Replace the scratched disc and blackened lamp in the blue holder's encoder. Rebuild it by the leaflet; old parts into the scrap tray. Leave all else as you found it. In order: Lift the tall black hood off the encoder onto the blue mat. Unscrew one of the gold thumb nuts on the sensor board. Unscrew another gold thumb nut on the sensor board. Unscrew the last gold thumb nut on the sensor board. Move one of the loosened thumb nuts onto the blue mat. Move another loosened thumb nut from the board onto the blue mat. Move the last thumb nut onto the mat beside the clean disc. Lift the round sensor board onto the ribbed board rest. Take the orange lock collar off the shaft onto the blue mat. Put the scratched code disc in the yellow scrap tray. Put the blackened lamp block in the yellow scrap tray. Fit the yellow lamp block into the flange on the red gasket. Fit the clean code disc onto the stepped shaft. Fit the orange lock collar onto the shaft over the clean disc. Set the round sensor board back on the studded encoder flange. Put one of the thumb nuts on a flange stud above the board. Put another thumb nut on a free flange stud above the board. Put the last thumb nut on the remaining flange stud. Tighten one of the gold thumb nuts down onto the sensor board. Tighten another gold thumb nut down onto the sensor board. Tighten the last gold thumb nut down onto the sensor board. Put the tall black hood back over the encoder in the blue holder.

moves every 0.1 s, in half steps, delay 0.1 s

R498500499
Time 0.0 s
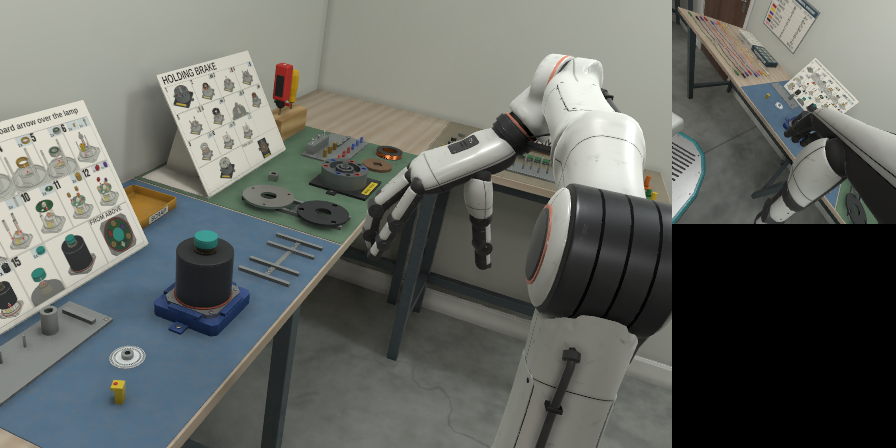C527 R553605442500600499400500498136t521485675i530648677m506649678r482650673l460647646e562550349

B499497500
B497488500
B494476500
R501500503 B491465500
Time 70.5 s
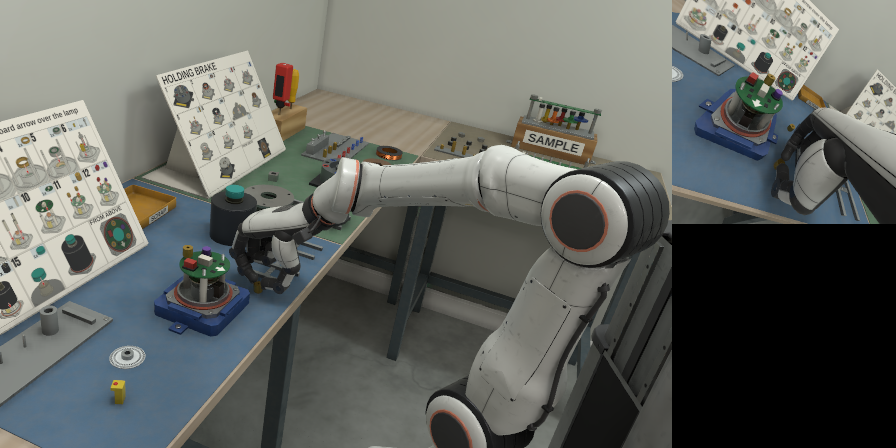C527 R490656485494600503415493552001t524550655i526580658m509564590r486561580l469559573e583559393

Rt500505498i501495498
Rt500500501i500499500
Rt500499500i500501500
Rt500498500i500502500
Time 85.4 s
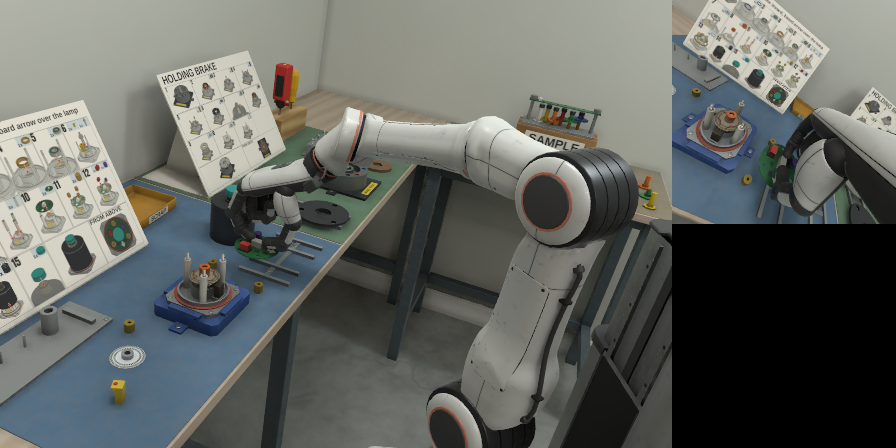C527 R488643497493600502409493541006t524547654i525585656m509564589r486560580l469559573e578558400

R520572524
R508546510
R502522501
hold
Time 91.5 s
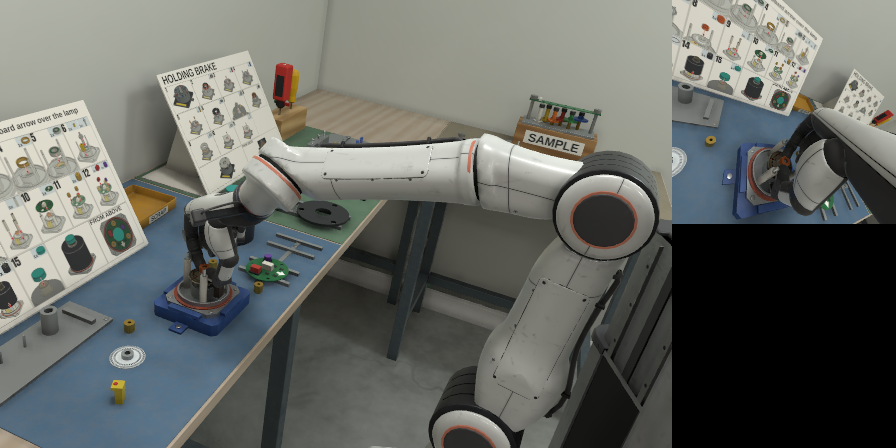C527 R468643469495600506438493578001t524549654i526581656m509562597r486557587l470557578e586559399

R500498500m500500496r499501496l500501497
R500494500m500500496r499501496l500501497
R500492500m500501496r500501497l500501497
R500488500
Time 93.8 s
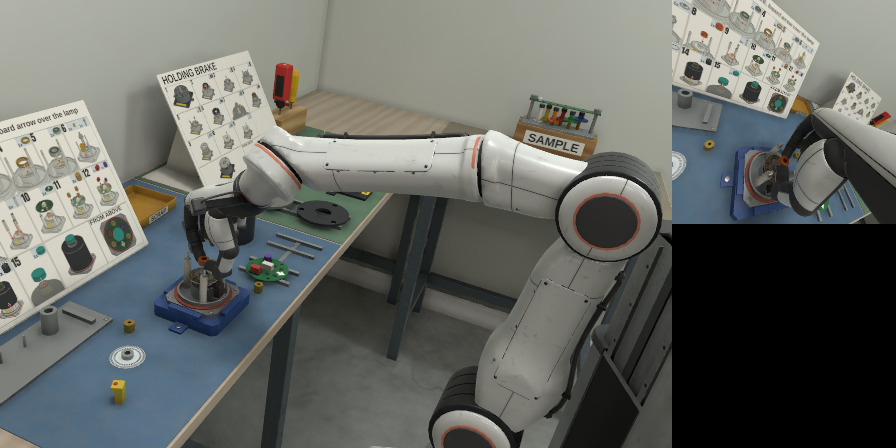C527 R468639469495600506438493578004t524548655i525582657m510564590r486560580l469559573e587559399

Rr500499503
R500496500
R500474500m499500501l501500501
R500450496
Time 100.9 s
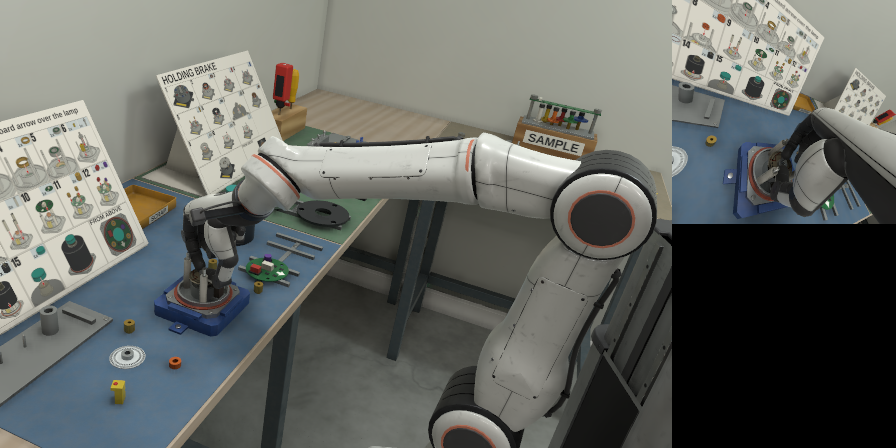C527 R468643468496600505438494578003t524548654i526582656m509562602r486557591l470556582e586559399

Rt500504499i500496499m500500496r499500496l501501496
Rt500503499i500497499m500500496r499500496l500501497
Rm500501496r500501497l500501497
R500500500m500501498r500502498l500501499
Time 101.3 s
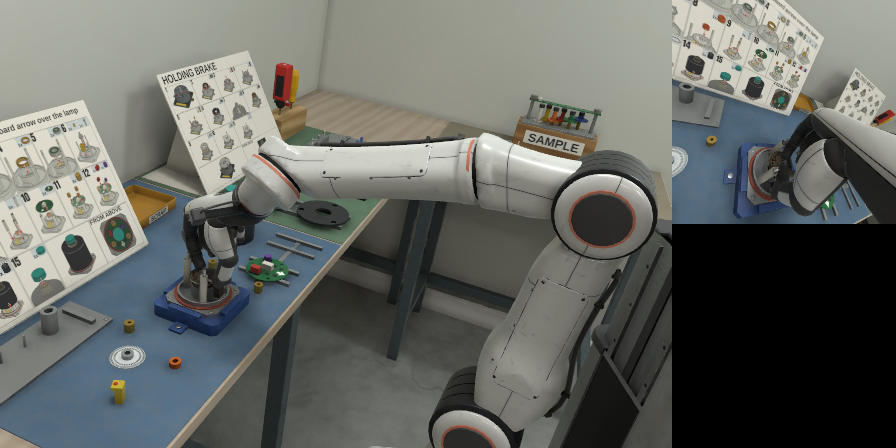C527 R468643468496600505438494578002t524548654i526582657m509562596r486557586l470557577e586559399

R500494500
R500486500
R500480500
R500480500t501504499i501496499
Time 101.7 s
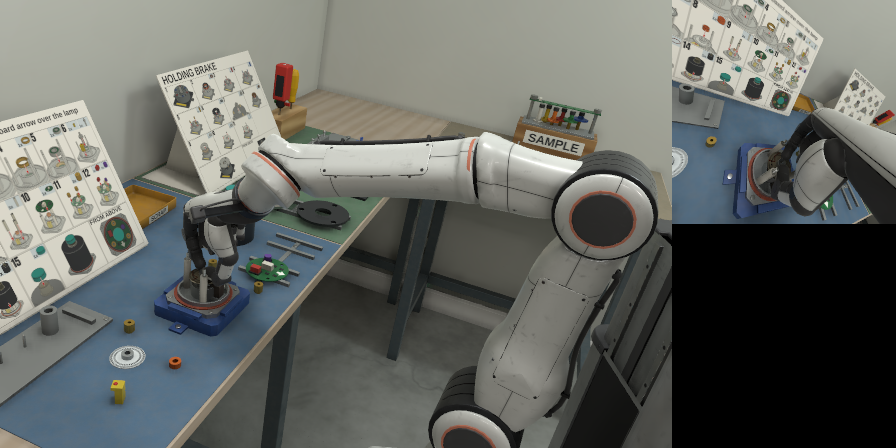C527 R468642468496600505438494578002t524549654i526581656m509563594r486559584l470558576e586559399

R500480500i501495498m500500499r499501499l500500499
R500476500t500503499i500497499m500500498r499502498l500500498
R499458502m500500499r500501499l500500499
R496446510m500500501l501500500
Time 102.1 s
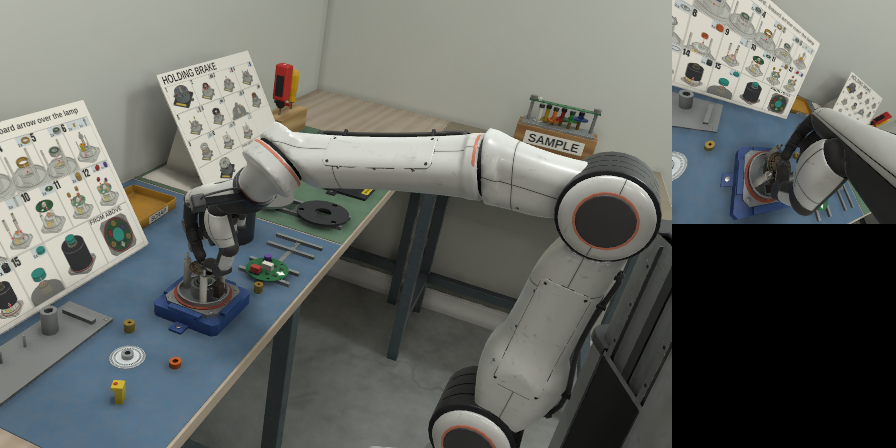C527 R468637468496600505438494578002t524549655i526581657m509563593r486559583l469558575e587559399

R480456544498506503500r500499501l501500501
R461478582494512506500
R451500599493514507500t501503499
R449512598495516509500t501504498i501496498m500500499r500501499l500500499
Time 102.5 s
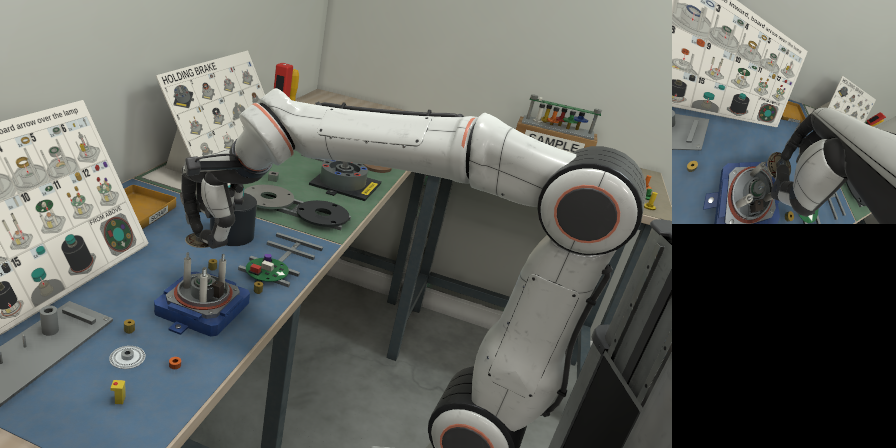C527 R463628477494600503441494581001t524549655i526581657m509563594r486559584l469558576e580558402

R447520597496518510500m500501498r500501498
R443524599498518511500t501505498i501495498m500501497r500501497l500501498
R441526600497516512500t501506498m500501497r500501497l500501498
R438526600497516512500i501494497
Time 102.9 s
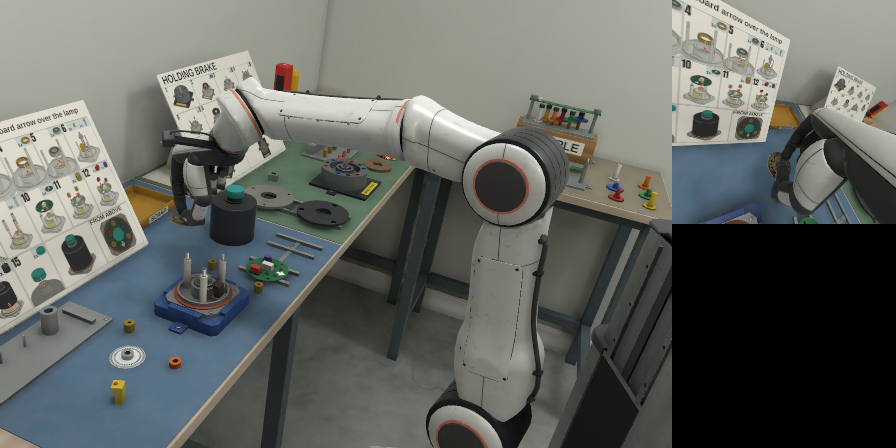C527 R451632499489599499452495588002t524549654i526581657m509563592r486560582l469558574e562559414

R436526599497518512500t501507498i501493497m500500498l501501499
R434526595498518511500t501507497
R433526593500516512500
R431526592500516514500
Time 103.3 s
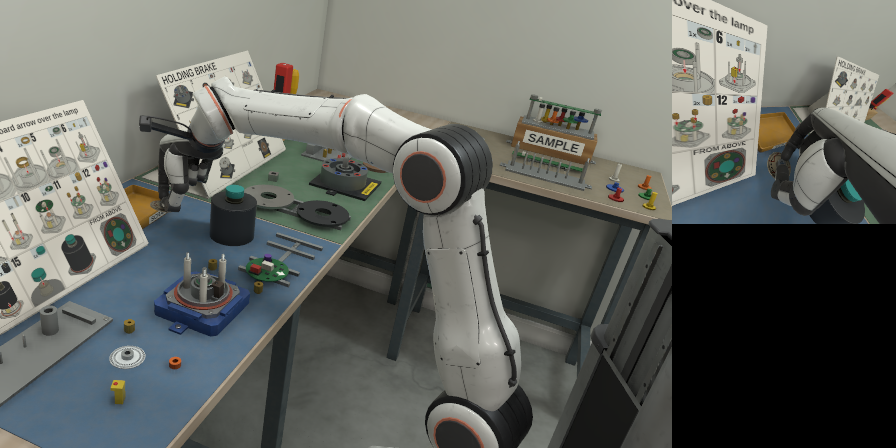C527 R436638520482598496463497593002t524549655i526581657m509564589r486561580l469560573e545567429

R431524589500518512500
R430524586500516512500
R438526574502514513500
R450530558503514511500
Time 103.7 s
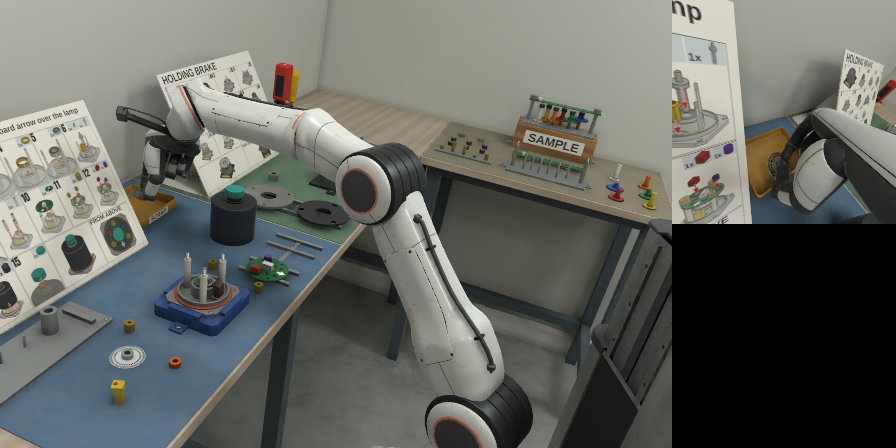C527 R420644540474597496474497597002t524549655i526581657m509564589r486561580l469560573e529582444

R470540533
R488554511502504504500
R497544501
R501524498t500506497i501494497r499501499
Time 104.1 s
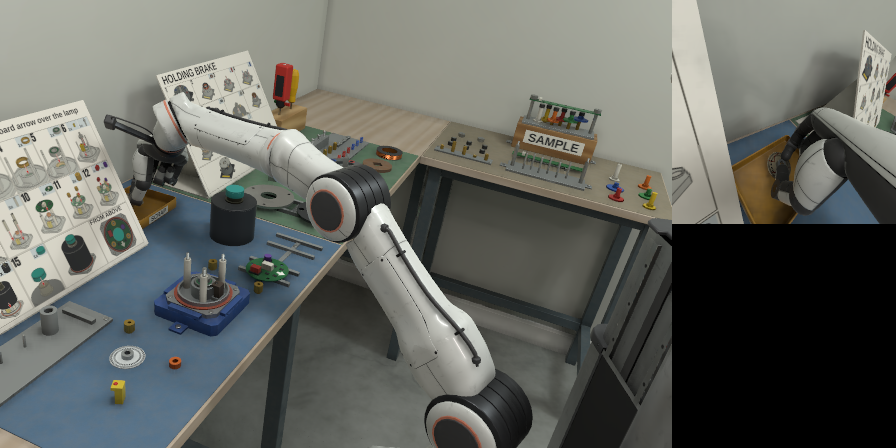C527 R413653549470595498481496598002t524549655i526581657m509564589r486561580l469560573e522592451

R501506498
Rt500504498i501496498
Rt501503499i501497498m500500502r500499501l501499501
Rm500499503r500499502l501498502
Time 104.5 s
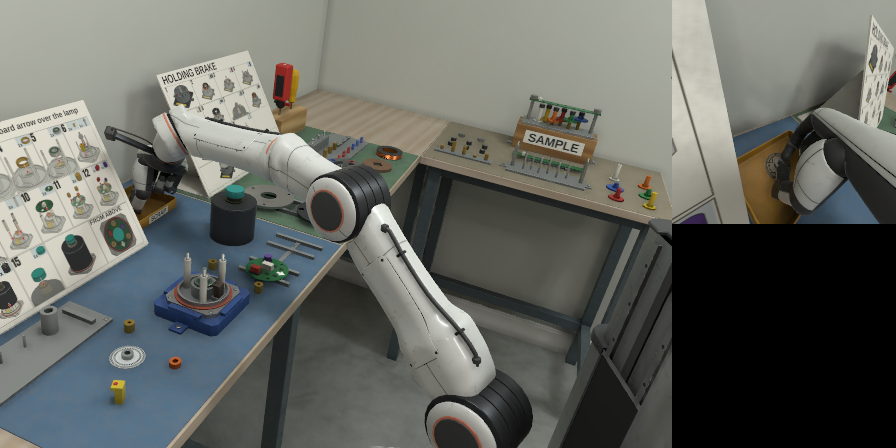C527 R413657549469595499481495598001t524550654i526580657m509564589r485561580l469560573e522592451

Rm500499504r500499503l501498503
Rt500503499m500499503
R502496497
R502494497m500500502r500499501l501500501
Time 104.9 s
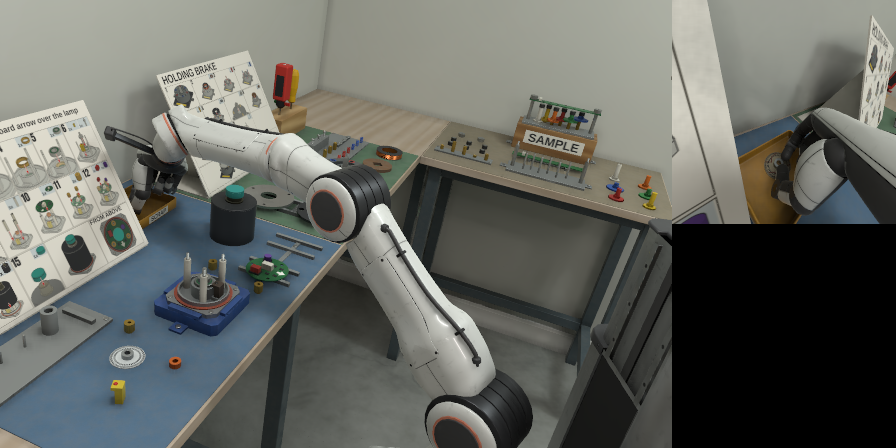C527 R412657549469595499481495598000t524550655i526580657m509562593r486560583l469558575e522592451

hold
hold
hold
Rt500502499i500499499
Rt500501500i500499500
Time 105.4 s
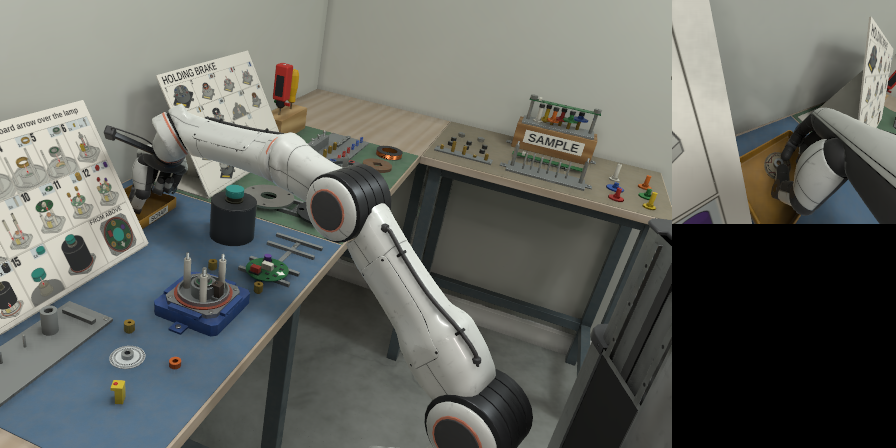C527 R413657548469595499481495598000t524550655i526580657m509562595r486559584l470558576e522592451

Rt500499500i500501500l500500501
Rt500493500i499508500m500499504r500498504l500498503
Rt500491500i498511500m500498506r500498507l501498506
Rt500494500m500498506l501499506
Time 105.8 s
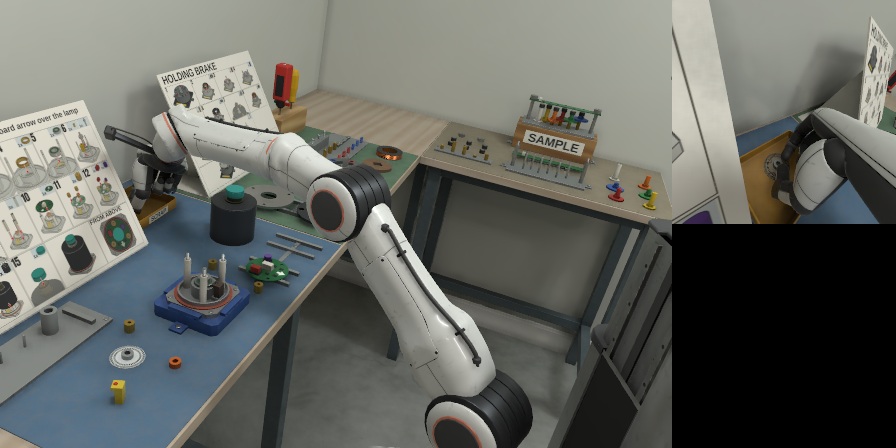C527 R413657548469595499481495598002t524548655i526582656m509562596r486558585l469557577e522592451

Rm500499504r500501504
Rm500500503r500500503l500500502
Rm500501503
Rl501500501
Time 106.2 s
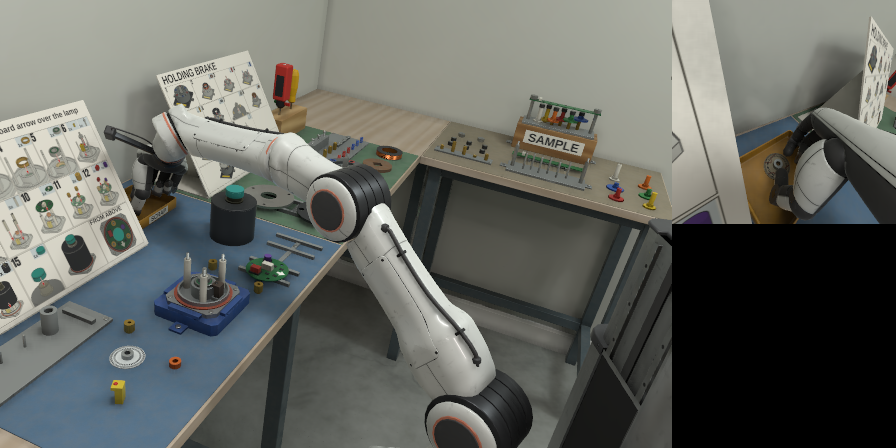C527 R413657548469595499481495598012t524542654i524591657m509560603r486557593l469556584e522592451

Rm499501502r500500501l501500501
hold
Rm500501501
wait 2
R517466487t500501500i500499500
R536438473t501503499i501496499m500500497r500500497l500501497
R556432452500504500500t500501499i500498499m499500500r500500499l500500499
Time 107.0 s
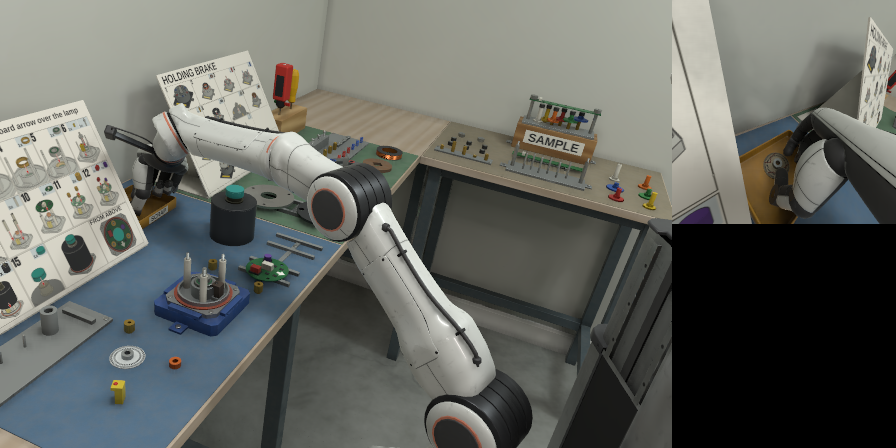C527 R414655548470595498481496598013t524543655i524591657m509562605r486557594l470555585e523590450

R569454434498508499500t500500501i500499500m500500501r500500501l500500501
R574466419498510499500t500499501
R577468409498512499500i500501500
R577472402499514497500
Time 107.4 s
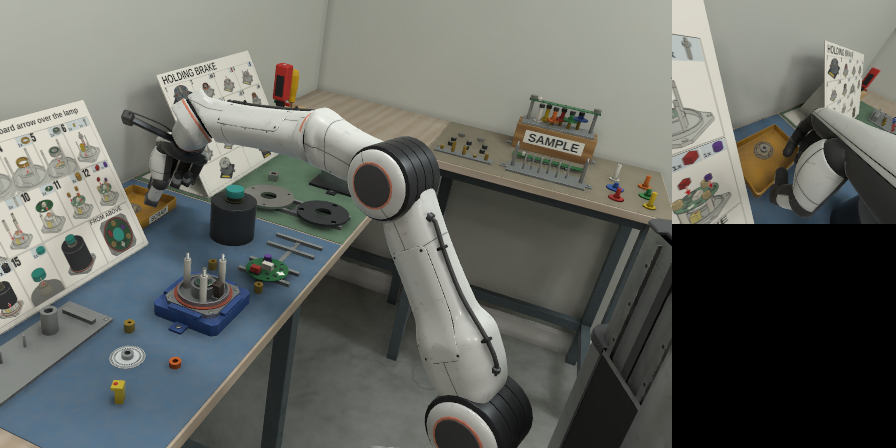C527 R427643535468595501486495599011t524544655i525589657m509561605r486557594l470556585e536573437

R577474399498518496500
R575476398498520496500
R573478397498522496500
R570480398496522495500
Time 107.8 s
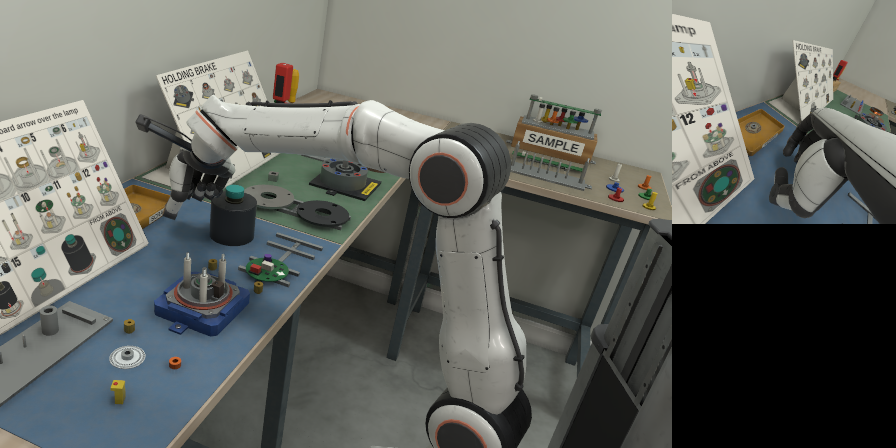C527 R444637513468594505500494600011t524543655i525590656m509562605r486557594l470556585e553562420

R569482399496524495500
R570482398495524497500
R571484393495526497500
R569490392496528495500
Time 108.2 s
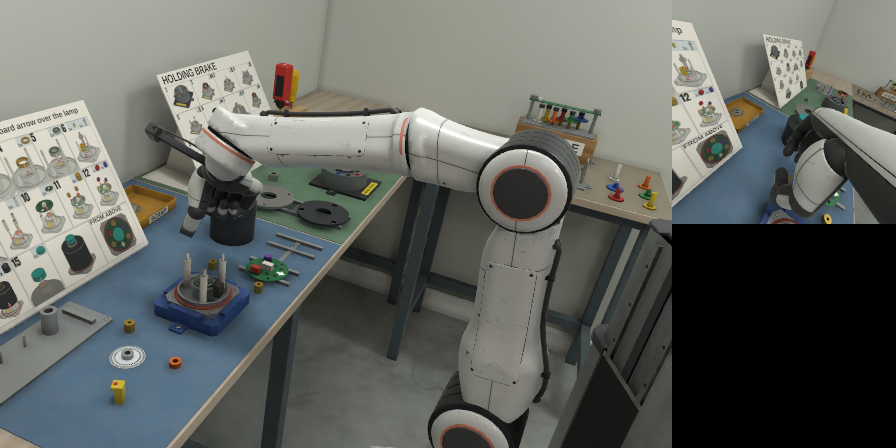C527 R459633491469594510518495598011t524543655i525590656m509562605r486557594l470556585e570558407

R567498391498528496500
R558508406498524496500
R548516426496522495500
R527514456495514497500
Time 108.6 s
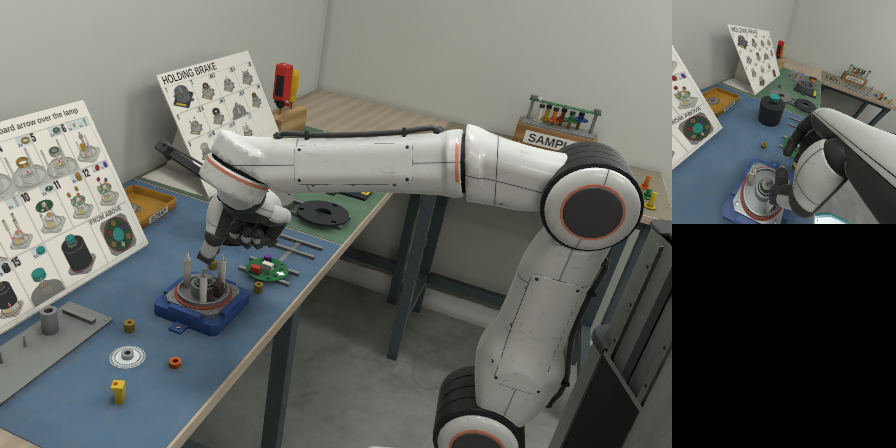C527 R474632469471594517538495592011t524543655i525590656m509562605r486557594l470556585e583559403

R511506483
R501500498
hold
hold
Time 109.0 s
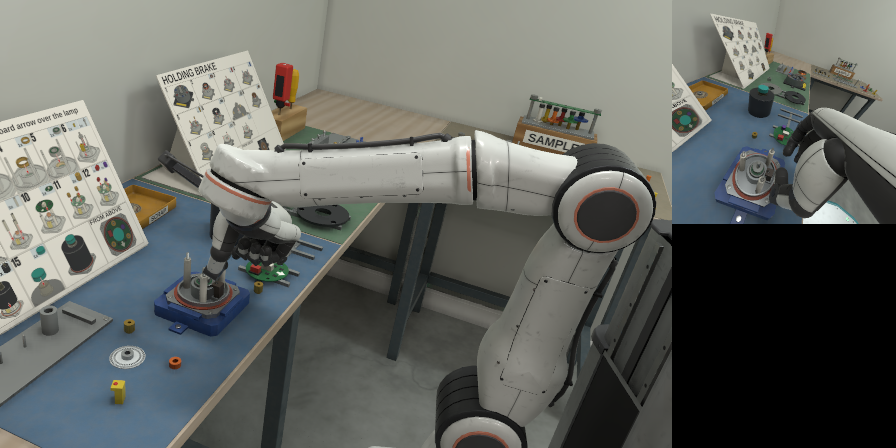C527 R478634464473595517543496590011t524543655i525590656m509562605r486557594l470556585e585559403

hold
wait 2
R500502500
R499502502
hold
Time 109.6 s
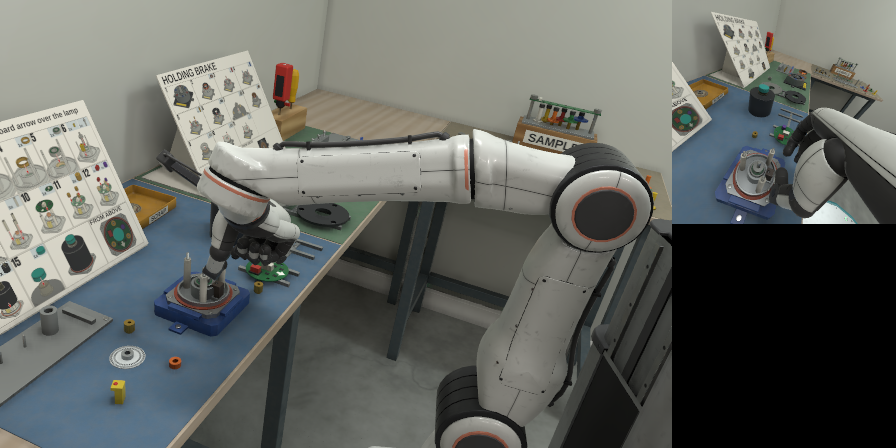C527 R477634464474595517543496590011t524543655i525590656m509562605r486557594l470556585e584559403

R500500500
hold
hold
R501512503
R501528503
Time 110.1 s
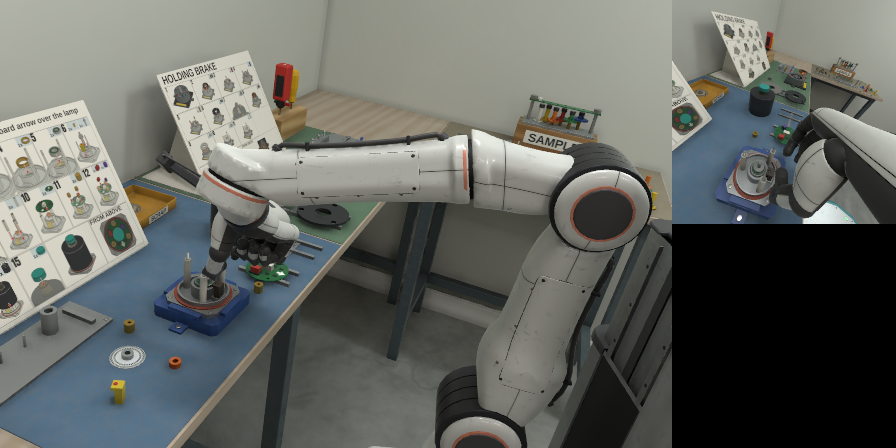C527 R477634464474595517543496590011t524543655i525590656m509562605r486557594l470556585e584559403

R498538503
R498538503
R499534502
R500528500
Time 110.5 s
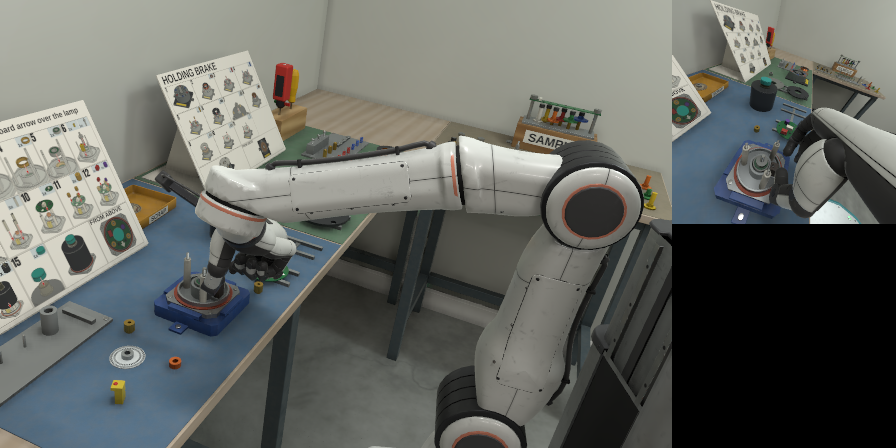C527 R477643465474595517543496590011t524543655i525590656m509562605r486557594l470556585e582558403

R500526500
R499524502
R499518502
R496510502
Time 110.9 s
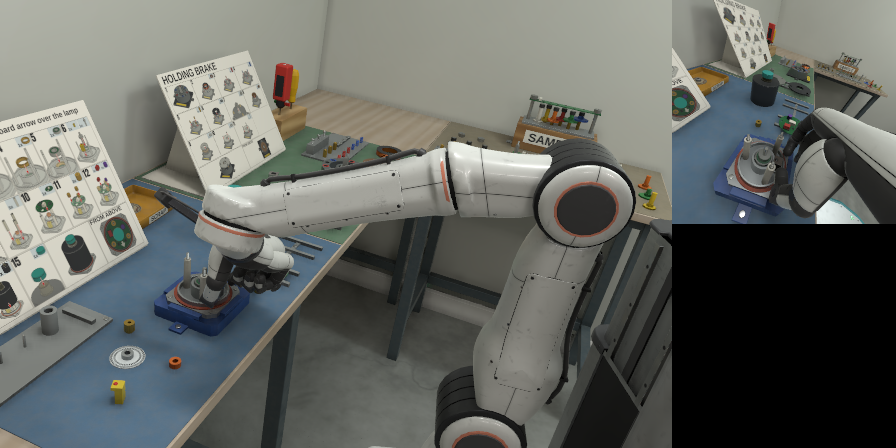C527 R477648465474595517543496590011t524543655i525590656m509562605r486557594l470556585e580558404

R493506503
R493506503
R496504502
hold
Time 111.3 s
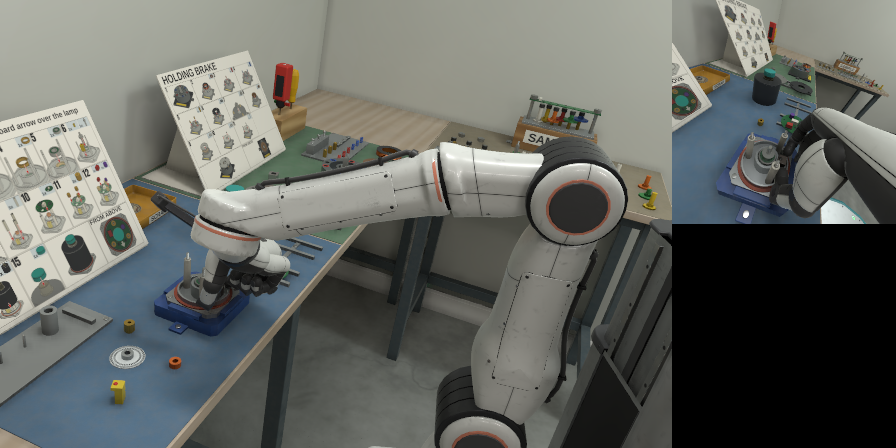C527 R475650465474595517543496590011t524544654i525590656m509562605r486557594l470556585e578558404

hold
Rt500504500i500496500
Rt500505500
Ri500495500
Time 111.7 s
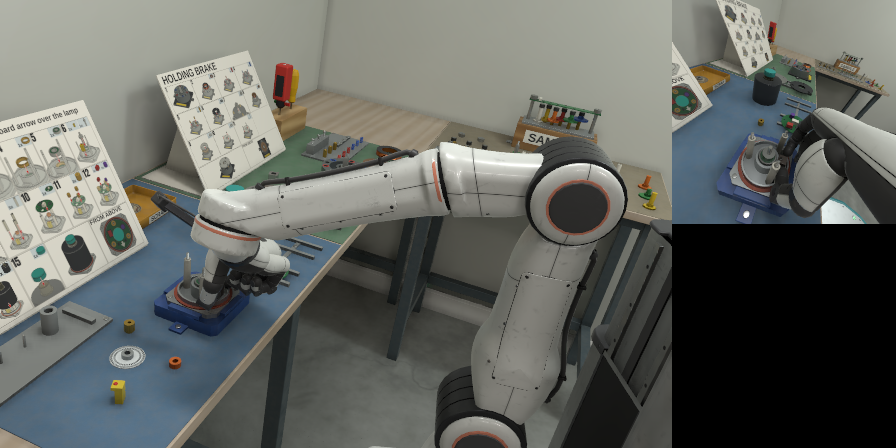C527 R475650465473595517543496590008t524546654i525588656m509562605r486557594l470556585e578558404

Ri501495500
Rt500497500i501495500
Ri501495500
Ri500495500
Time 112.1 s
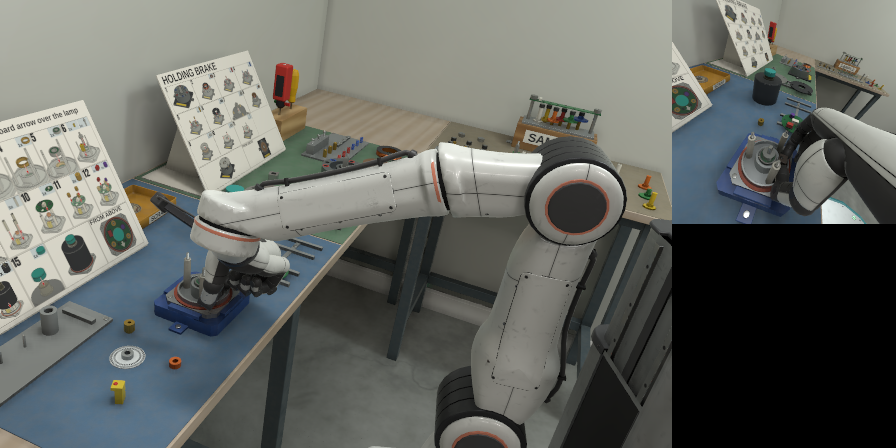C527 R475650465474595517543496590004t525547654i526583657m509562605r486557594l470556585e578558404

Rt500503500i500498499r500500499l501500499
Rt500506498i500497497m500500496r500500496l501500496
Rt501508497i501496496m500499495
Rt501505498i501497498m500500495r500500496l501501496
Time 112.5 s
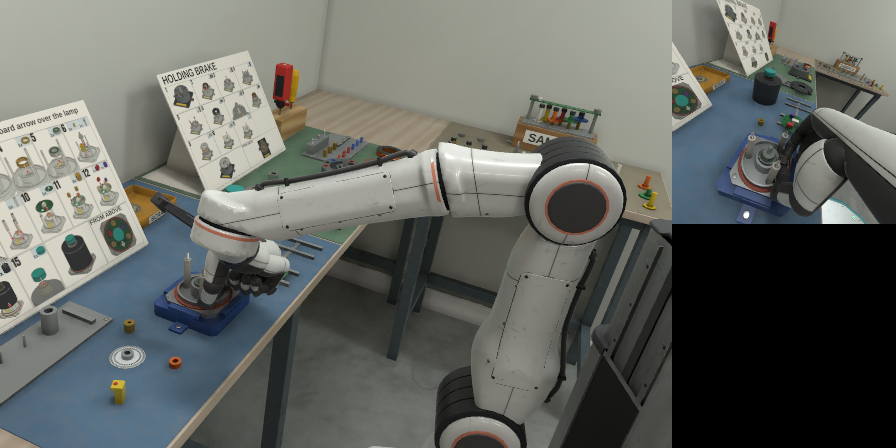C527 R475650465474595517543496590002t524548654i526581656m509562603r486557591l470556582e578558404

R500498500t501505499i501496499m500500495r500500496l501501496
Rt500505499m500500495r500500496
Rm500500496r500501496l500501497
Ri500495498m500500496r500501496l500501497
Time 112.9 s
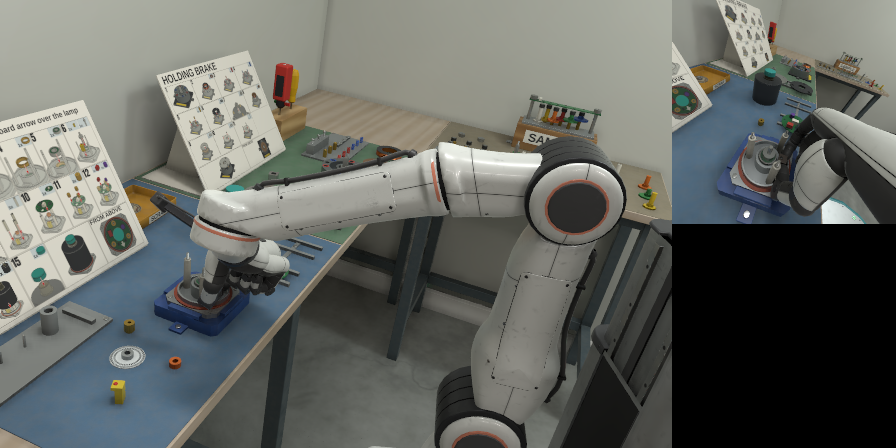C527 R475650465474595517543496590002t525549654i526581656m509561596r486557586l470557578e578558404

R500498500m500500496r500501496l500501497
R500494500t501504499m500500496r499501496l500501497
R502490501i501496498m500501497l500501497
R502488501m500502498r499502498l500501498
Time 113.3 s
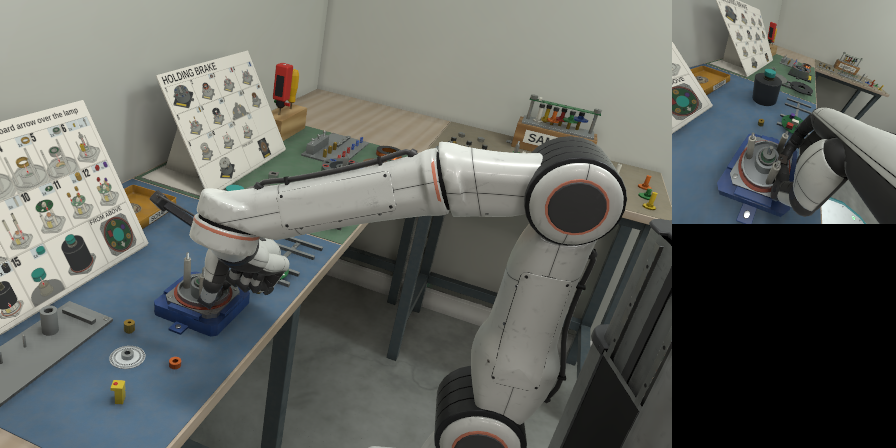C527 R475649465474595517543496590002t524548654i526581656m509562591r486558581l469558574e578558404

R503486499m500502498
R507480497r500502499
R509468496
R506448499
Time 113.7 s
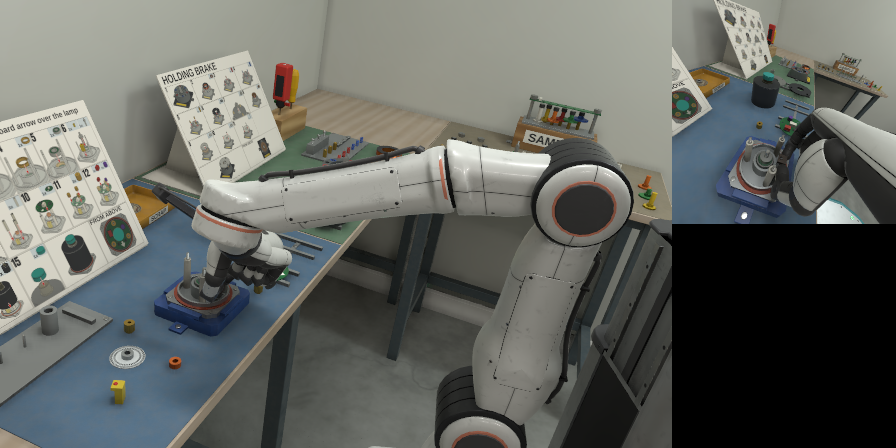C527 R476646465474595517543496590003t525548654i526581656m509564589r486560580l469559572e579558404

R502430501m500500501
R499422506
R488432523t500505498
R467462562499494497500i501495498
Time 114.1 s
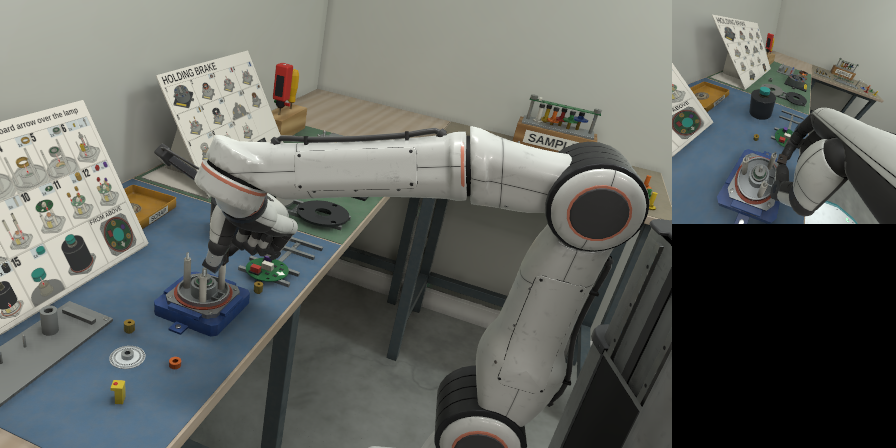C527 R476630466473595517543496590003t525548654i526581656m509564590r486560580l469559572e583559403

R449490593501488498500t501507497i501494497m500500499
R445510600500486500500i501493497
R446518596501486503500t501508497i501492497
R443522596502488504500i501492496r500501499
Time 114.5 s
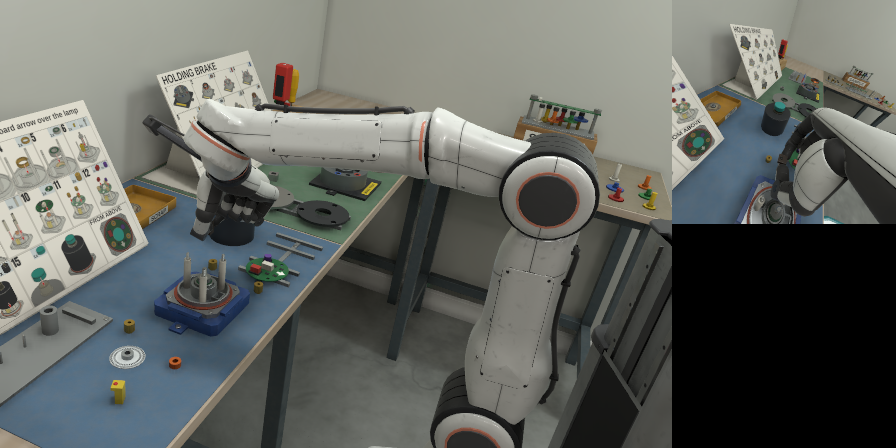C527 R465629485474596513535497594002t524549654i526581656m509564589r486560580l469559572e572558406

R440526597503488502500
R436528597503486502500t501509496
R434528595502486504500
R433526593502488504500
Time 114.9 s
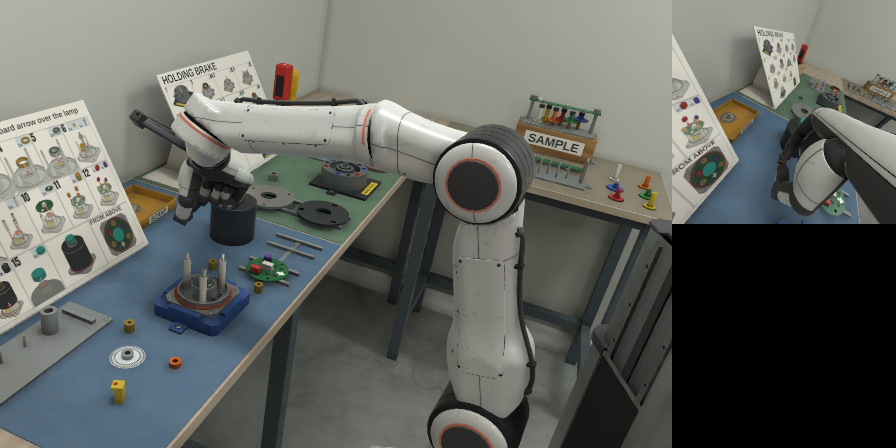C527 R452635505473596510525497597002t524549654i526581656m509564589r486561579l469559572e556561415

R430526593502488504500
R429526592502486504500
R427526591505486503500
R420526594505488503500
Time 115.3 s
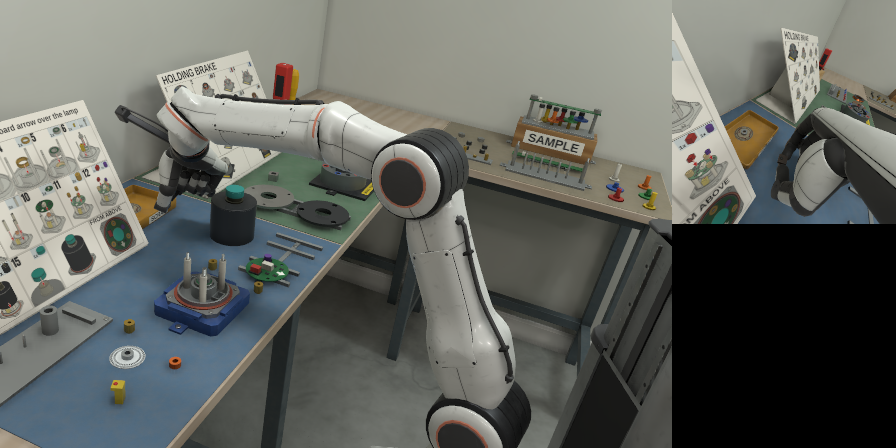C527 R436640525472596507515498599002t524549654i526581656m509564589r486561579l469559572e541568428

R423530586502488504500
R439532568502490504500
R460536546504492505500
R479548522
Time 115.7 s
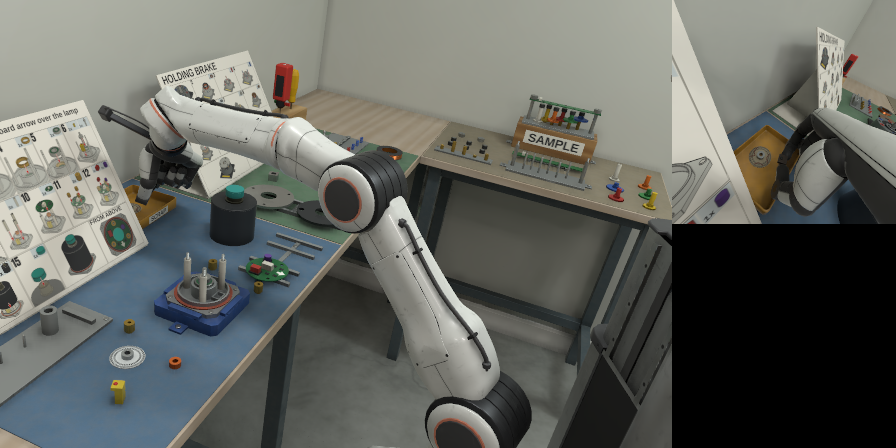C527 R421647542472596504507498600002t524549654i526581656m509564589r486561579l469559572e525583443

R494552506502500504500
R499538497t501508497i501493497
R501514498t501507497i501494497
Rt501506498i501495498
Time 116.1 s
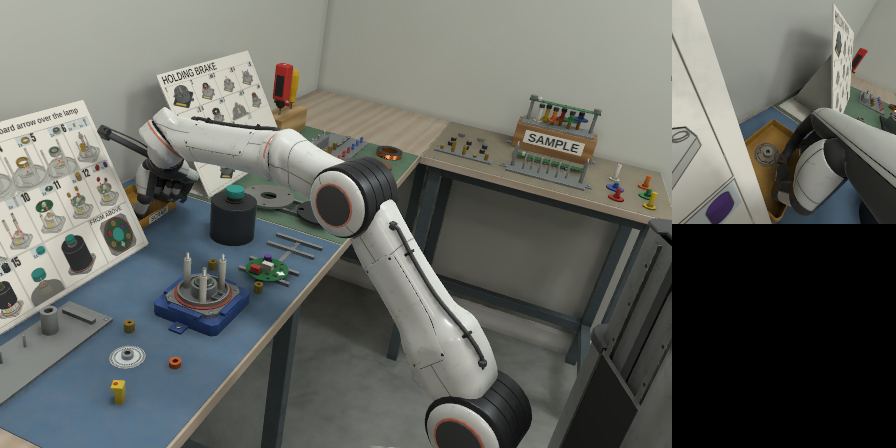C527 R419657544470595505506497600002t524549654i526581656m509564589r486561579l469559572e523587445

Rt501503499i501497499
R501500498r499500500
Rm500500501
Rt500502499i500498499
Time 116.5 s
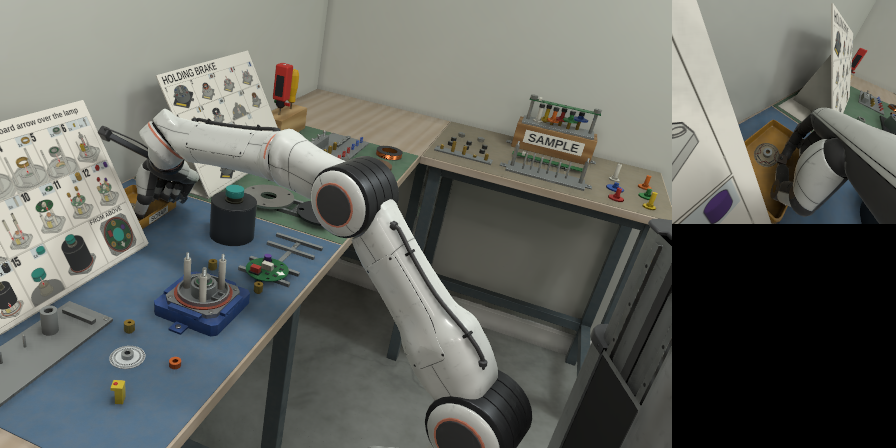C527 R419657544470595505506497600003t525548654i526581657m509564589r486561579l469559572e523587445

Rt500501500i500499500m500500499r501500500
Rt500499500i500501500m500500499
Rt500499500i500502500
Rt500498500i500502500
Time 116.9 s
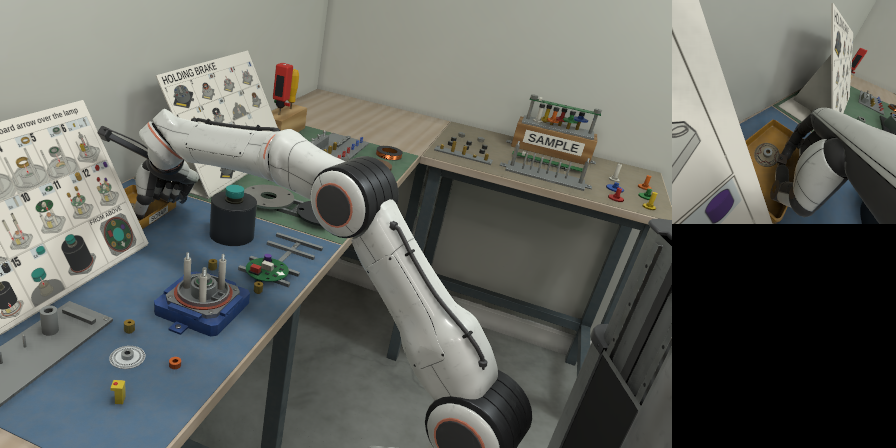C527 R419657544470595505506497600004t525547654i526582657m509564589r487561580l469559572e523587445

Rt500497500i500503500
Rt500494500i499507500m500499505r499499502l500498503
Rt500496500m500499508r500495505l500498505
Rt500499500m500499508r500498508l501496506
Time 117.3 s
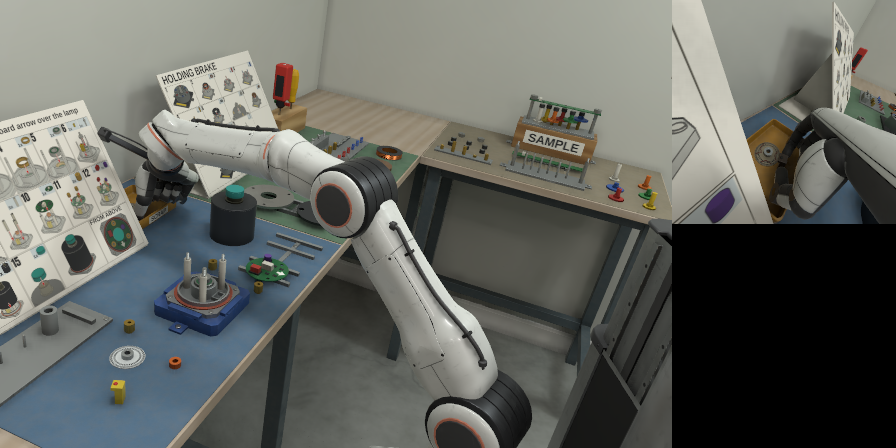C527 R419657544470595505506497600011t525543654i525588657m509563592r486560581l469558574e523587445

Rm499500509r500499505l501498507
Rm499500508r500500504
Rm500499506r499500503l500501504
Rm500500503r500500503l501500503
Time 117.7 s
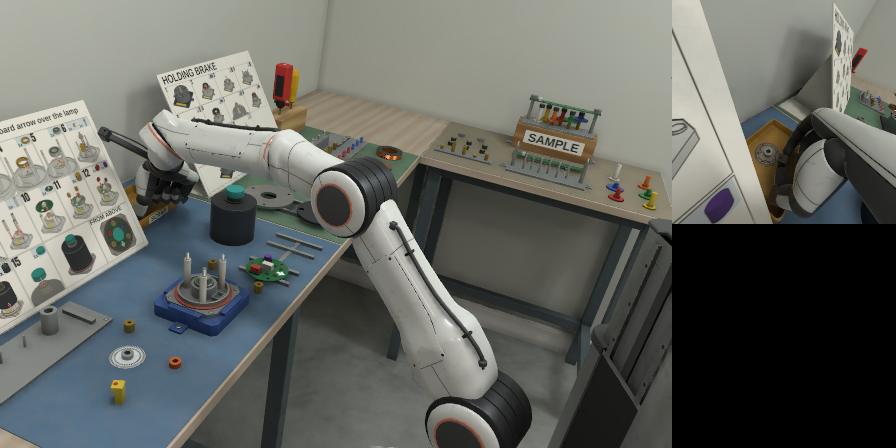C527 R419657544470595505506497600012t524543654i525590657m509562603r486557588l469555582e523587445

Rr500500503
Rm500500501r500500503
Rr500500503l500500501
hold
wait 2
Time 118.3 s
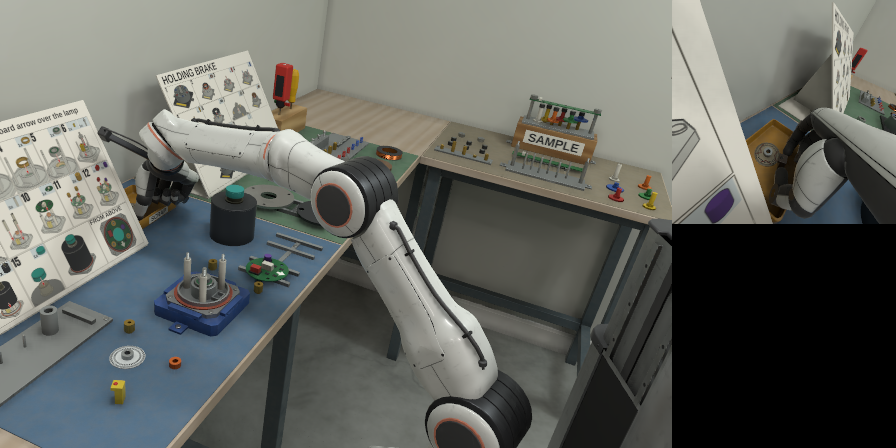C527 R419657544470595505506497600012t525543654i525590657m509562605r486557594l470555585e523587445

R504494498
hold
hold
hold
R507462493t500499500i500501499
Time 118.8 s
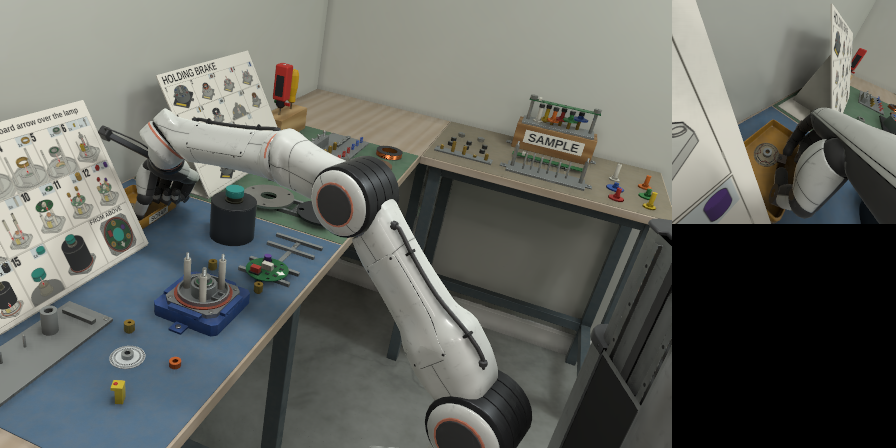C527 R419657544470595505506497600012t525543654i525590657m509562605r486557594l470555585e523587445

R517428484
R543428461
R566458435i499500500
R570470414
